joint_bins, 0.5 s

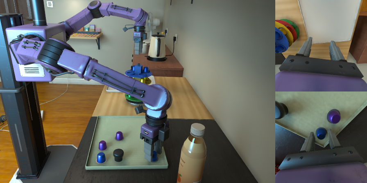R joints 105 53 42 53 97 82 -167, 569 -546 28, 0 0 -100, 72 70 0, 42. L joints 129 25 54 79 -22 -99 50, 564 154 236, 0 0 -100, 35 94 0, 56. Torso joints 647. Base. Camera 457 -1099 490, 8 92 -38, 100 -7 3

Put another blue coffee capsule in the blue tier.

128 128 128 127 128 129 127 56 128 128 128 128 128 128 128 151 128 128 128 128
